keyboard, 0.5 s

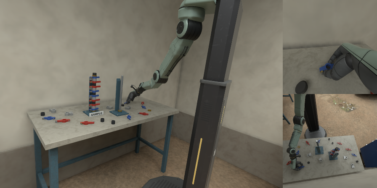R -104 446 1605, -46 88 -10, -20 0 98, 15, tips 21 31 149, 21 79 151, 8 52 89, -14 48 80. Base. Camera 1205, 2 21 98, 100 -9 0

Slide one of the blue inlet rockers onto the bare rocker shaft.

> a1 r6 x15 thumb 2 18 -6 index 3 -17 -6 middle 0 -1 -7 ring 0 0 -5
